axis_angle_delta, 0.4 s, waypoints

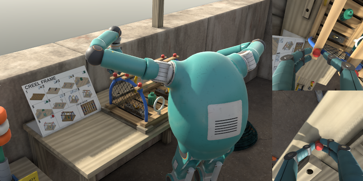R 456 -306 14, -1 1 -100, 31 95 0, 12, tips 0 -13 144, 12 14 146, -12 17 146. L 347 392 275, 3 1 -100, -64 -77 -2, 29, tips 0 23 146, 12 -23 146, -12 -24 147. Base. Camera -1252 739 955, 86 -25 -44, -28 -96 0

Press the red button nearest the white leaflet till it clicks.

right position: 0.0 0.0 0.0; rotation: -0.63 0.66 0.41 0.5; gripper: 0.0; thumb: 0.0 1.4 -0.7; index: 0.0 -1.2 -0.4; middle: 0.0 -1.1 -0.4
left position: 1.5 1.8 1.4; rotation: -0.37 0.91 -0.18 0.1; gripper: 2.9; thumb: 0.0 0.1 0.0; index: 0.0 0.0 0.0; middle: 0.0 0.1 0.0
base: 0.0 0.0 0.0
